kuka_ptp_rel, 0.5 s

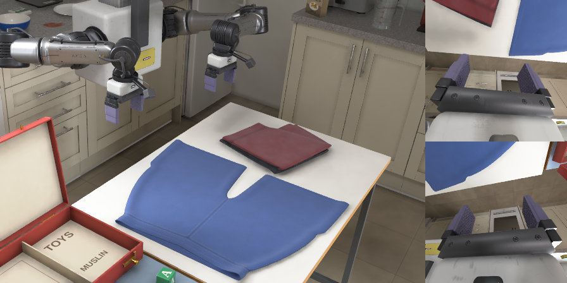R joints 141 67 -129 107 110 -94 29, 446 -414 251, 0 0 -100, 9 -100 0, 94. L joints 104 15 -86 93 104 -97 80, 486 -13 234, 0 0 -100, 0 -100 0, 94. Torso joints 293. Base. Camera 1438 -1408 969, -49 72 -50, 79 60 8

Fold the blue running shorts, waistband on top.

R: PTP_REL {A1 -5.33, A2 -10.23, A3 3.44, A4 -0.70, A5 3.68, A6 5.77, A7 2.32}
L: PTP_REL {A1 0.06, A2 0.08, A3 0.00, A4 -0.09, A5 0.00, A6 -0.09, A7 -0.16}
SET_base({forward 3.0, left -33.6, turn_left -5.03})
